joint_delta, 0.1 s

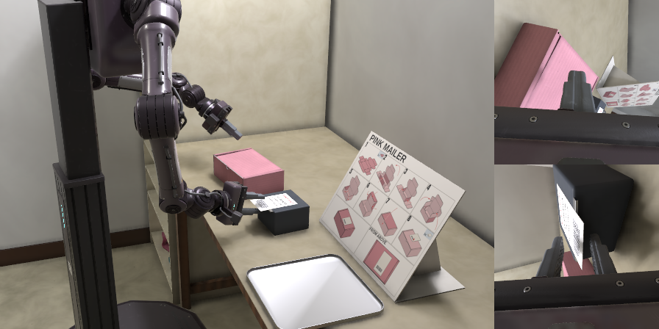R joints -27 50 -53 87 53 15 -42, 315 -291 80, 94 18 -31, -30 -5 -95, 32. L joints -12 25 -9 96 -43 -13 -80, 452 112 131, 51 -64 -58, 35 -45 82, 0. Torso joints 880. Base. Camera -399 -1618 827, 42 82 -38, 89 -46 0

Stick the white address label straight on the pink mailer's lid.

R500500500499499500501468 L501500500499500500500500 B500500500
